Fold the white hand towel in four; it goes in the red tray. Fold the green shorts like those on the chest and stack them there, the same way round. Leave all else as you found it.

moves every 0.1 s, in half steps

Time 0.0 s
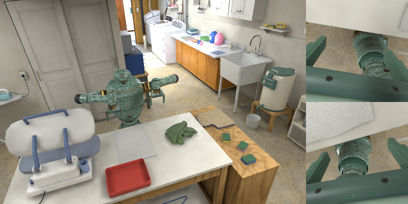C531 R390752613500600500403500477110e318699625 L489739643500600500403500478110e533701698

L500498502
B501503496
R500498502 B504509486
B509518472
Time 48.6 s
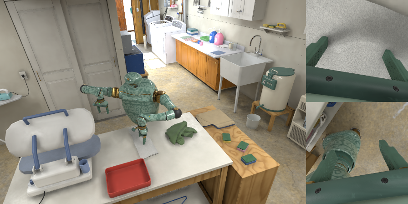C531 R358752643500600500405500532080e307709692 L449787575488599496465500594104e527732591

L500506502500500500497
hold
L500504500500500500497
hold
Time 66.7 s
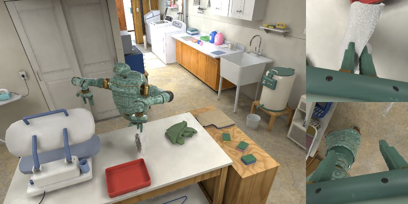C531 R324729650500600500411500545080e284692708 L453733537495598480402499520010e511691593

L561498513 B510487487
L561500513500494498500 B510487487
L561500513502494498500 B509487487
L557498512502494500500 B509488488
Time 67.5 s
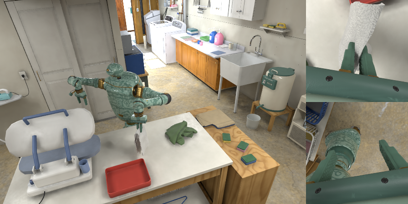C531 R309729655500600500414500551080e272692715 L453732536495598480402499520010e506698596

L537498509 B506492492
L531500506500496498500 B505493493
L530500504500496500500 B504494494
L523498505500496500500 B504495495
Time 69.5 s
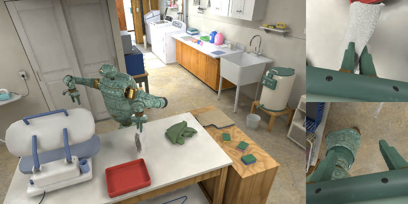C531 R291729659500600500419500558080e260692723 L453732537495598479402499520010e498708599

L553500522502494498500e518522531 B513492488
L555500522502494500500e516528529 B513492487
L557500522500494500500 B513492487
L561500525500492498500 B514491487
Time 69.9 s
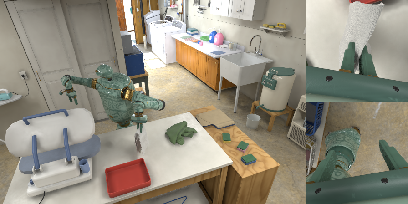C531 R284729661500600500421500561080e255692725 L453732537495598479402499521010e493714599

L561500525500492498500 B515491486
L559500523500492500500 B515491486
L561500523e515520535 B514490486
L563500525500494500500e514518532 B514490486
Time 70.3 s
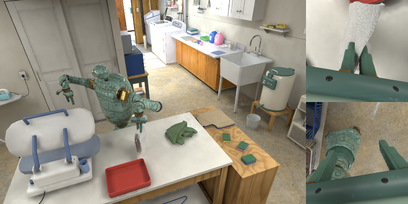C531 R277729662500600500423500564080e250691728 L453732536495598480402500520010e486718600

L561498527500492498500e514516532 B514491487
L557500524502492498500 B514491487
L560500521502492500500 B514491487
L557500522500494500500 B513492487
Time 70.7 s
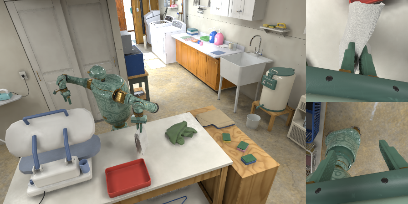C531 R268729665500600500426500568080e244692732 L453732536495598480402499520010e479721601

L553500524500494500500 B513492488
L551500521500494500500 B512492489
L548500519500494498500 B511493489
L546498519500494498500e505508519 B511493490
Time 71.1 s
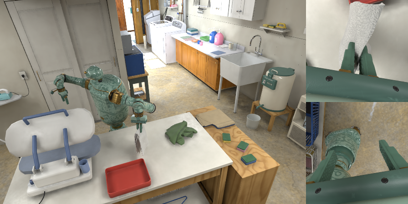C531 R261729667500600500429500570080e240692735 L453732537495598480402500520010e473722603

L542500516500494500500e505512521 B510494491
L536500513 B509495492
L535500513500496500500 B508495492
L529498512500496500500 B507495493
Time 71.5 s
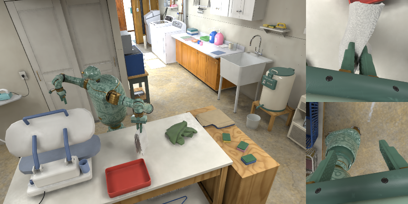C531 R256729669500600500430500572080e237692737 L453732536495598480402499521010e467723603

L523498511 B505496494
L519500507500496498500 B504497496
L518500505 B503498497
L510500503 B502499498
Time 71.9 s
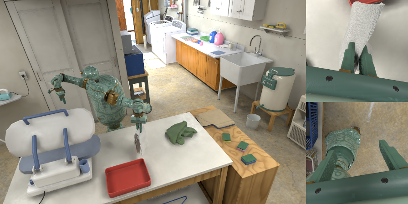C531 R254729670500600500431500573080e235692738 L453732536496598480402500520010e465723604

L504498503
hold
hold
hold
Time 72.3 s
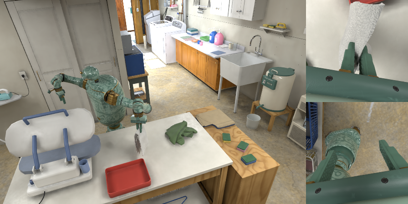C531 R254729670500600500432500573080e235691738 L453732536496598480402500520010e464723604

hold
hold
hold
hold
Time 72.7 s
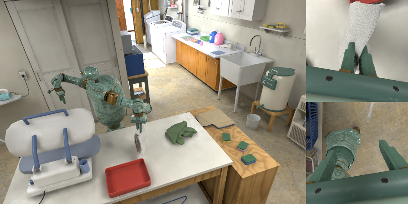C531 R254729670500600500432500573080e235691738 L453732536496598480402500520010e464723604

hold
hold
hold
hold
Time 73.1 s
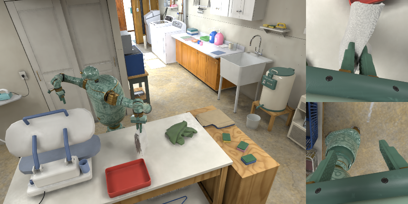C531 R254729670500600500432500573080e235691738 L452732536496598480402500520010e464723604

L507498491498494498500
L513496478497486495500
L520496462497480492500
L523496451495476489500e490488468
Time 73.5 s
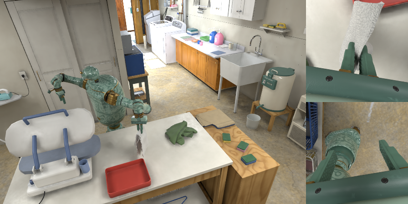C531 R254729670500600500432500573080e235692738 L455732532501598479401503513010e463723600

L526496445496474487500e489484466
L526496445496474487500e487482464
L524494447496476487500e485482464
L522496447496476487500e485478464
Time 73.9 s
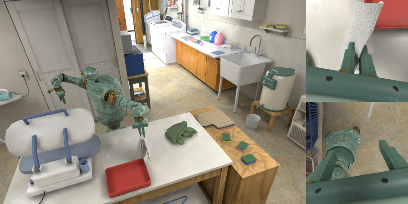C531 R254729670500600500432500573080e235691738 L460732522511597478401510497010e460719593

L520498444498478488500e481474461
L518500444498478488500
L518500444498480488500
L516504446500480488500
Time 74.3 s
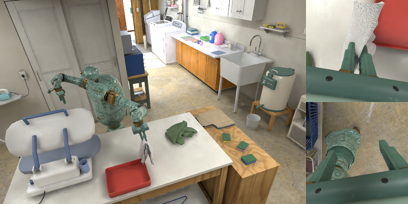C531 R254729670500600500432500573080e235691738 L464732509523595480404519481010e456713583

L514506445499480490500
L514508445499482490500
L514514447502484488500
L509518451502486488500
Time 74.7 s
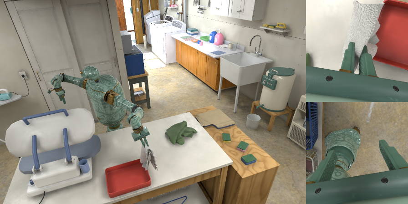C531 R254729670500600500432500573080e235691738 L467734499531594485408525470010e447708573

L495528461499490490500
L482536473499494492500
L472540482501496494500
L465540487501498496500
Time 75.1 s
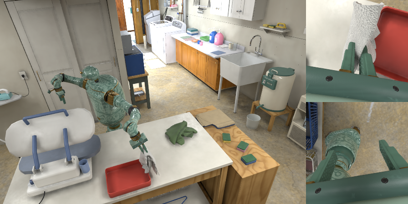C531 R254729670500600500432500573080e235691738 L464742491538592488412532465010e442706568

L461540488
L461540488500498498500
L461538488
L461538488
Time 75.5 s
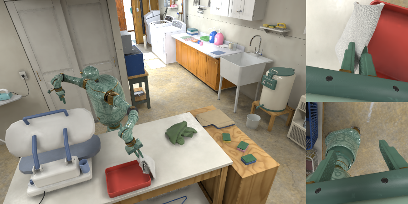C531 R254729670500600500432500573080e235691738 L456751488540591488413533464010e440706566

L461538488500500502500
L461538488
L459536488499500504500
L459534488
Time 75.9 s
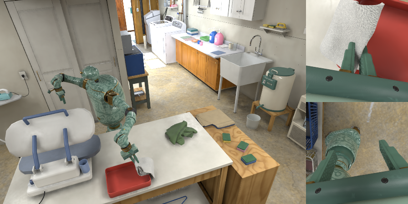C531 R254729670500600500432500573080e235691738 L447759485538592488412532465010e436707564

L467528491498500502500
L477520495498500502500
L486510498
hold
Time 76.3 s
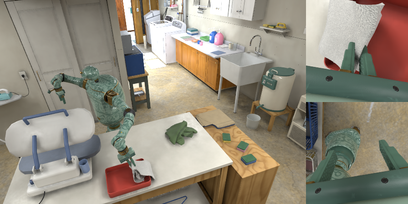C531 R254729670500600500432500573080e235691738 L442764484537592487411530465010e434707562

hold
hold
hold
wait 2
L494502497500500502500
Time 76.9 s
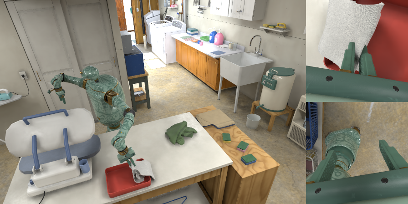C531 R254729670500600500432500573080e235691738 L442764484537592487411530465010e434707562

L486506496
L477512493
L473516492498500502500
L469518492
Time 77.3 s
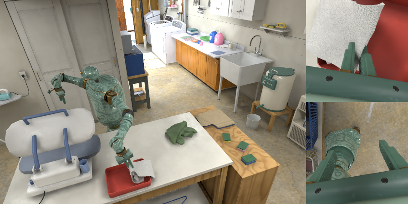C531 R254729670500600500432500573080e235691738 L438766482536592487411529465010e431708561

L469516492500500502500
L469516492499500504500
L469518492
L469516492
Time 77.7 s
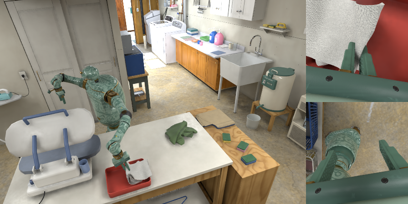C531 R254729670500600500432500573080e235691738 L431771480534593486410528466010e427709558

L469516492499500504500
L469516492
L471516492497500504500e479498489
L469516492
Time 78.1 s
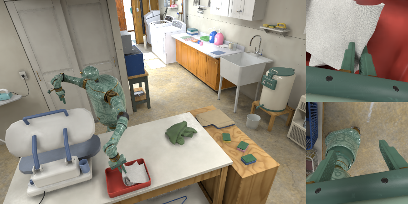C531 R254729670500600500432500573080e235691738 L424775478532594486410526466010e421709556

L469516492
L467518491499502504500
L467518489
L469516490
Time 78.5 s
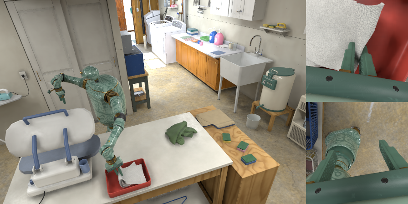C531 R254729670500600500432500573080e235691738 L417778476531594485409525467010e415711554

L469516492
L475514492497500504500
L483512493
L490508497
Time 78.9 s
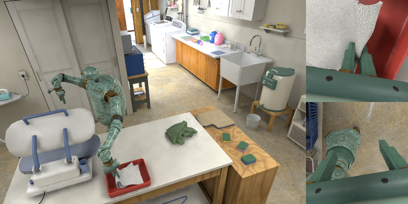C531 R254729670500600500432500573080e235691738 L412781475530594485409524467010e410713552

hold
L498504498
hold
hold
L506494501
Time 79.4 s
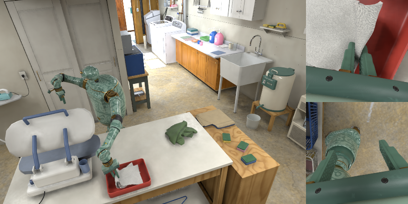C531 R254729670500600500432500573080e235691738 L412781475530594485409524467010e409713552

L516482502
L525466506
L533454511498500502500
L538448514
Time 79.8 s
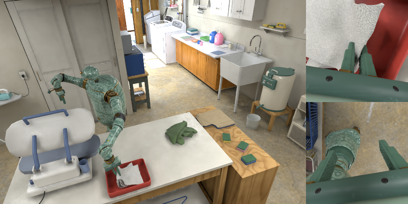C531 R254729670500600500432500573080e235691738 L415776476529594484409523467010e417709554

L538448514
L539450512
L537450511
L536448513
